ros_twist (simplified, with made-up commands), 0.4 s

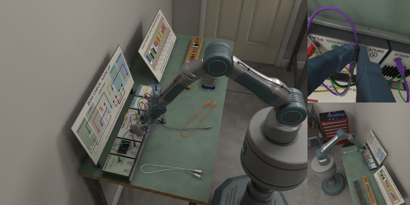R 696 123 68, 41 5 -91, -1 100 5, 10. Base. Camera 252 995 1328, 26 -63 -73, -94 -33 -5

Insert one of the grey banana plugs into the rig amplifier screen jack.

twist: {linear: {x: -0.001, y: 0.000, z: 0.004}, angular: {x: 0.00, y: 0.00, z: 0.00}}
gripper: {position: 0.025}
cmd_vel: {linear: {x: 0.000, y: 0.000}, angular: {z: 0.000}}
